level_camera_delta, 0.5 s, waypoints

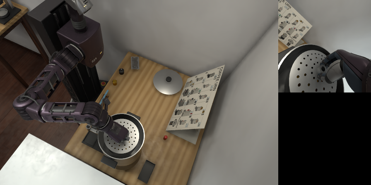R -33 816 223, 4 100 -1, 90 -4 -43, 16, tips 13 22 104, 21 51 106, 6 50 105, -9 36 47, -18 35 43. Base. Camera 1152, 4 88 47, 100 -5 0

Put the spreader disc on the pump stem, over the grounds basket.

R500517500500500500485t503519494i497487495m500494497r500500500l500500500 B500500500
